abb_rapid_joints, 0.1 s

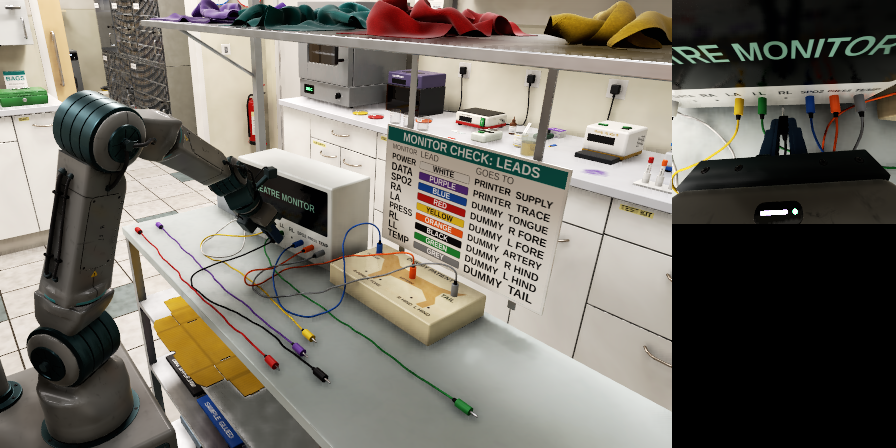R joints 55 14 79 122 -46 27 46, 539 128 923, 56 10 -82, 18 -98 0, 12. Torso joints 351. Base. Camera -20 -827 1437, 56 72 -40, 79 -61 1
MoveAbsJ [54.6,14.2,79.4,121.8,-46.5,27.3,46.5], vmax, fine, tool0;
g_MoveTo 11.6;
Set_torso [351.3];
Set_base [0.0,0.0,0.0];

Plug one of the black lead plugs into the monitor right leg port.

MoveAbsJ [47.7,13.6,72.1,122.2,-50.2,26.4,52.3], vmax, fine, tool0;
g_MoveTo 0.0;
